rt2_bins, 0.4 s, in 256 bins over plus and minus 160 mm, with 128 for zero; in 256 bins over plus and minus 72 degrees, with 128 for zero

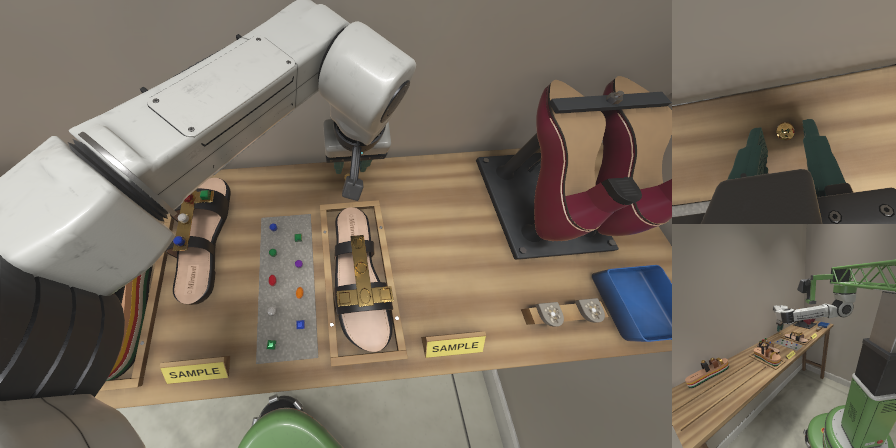R 735 404 51, 20 20 -96, 71 -71 0, 36. Base. Head 40 66. Camera 488 233 441, 31 26 -91, 64 -77 0

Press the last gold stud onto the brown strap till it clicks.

0 128 129 113 128 128 128 157 128 128 128 128 128
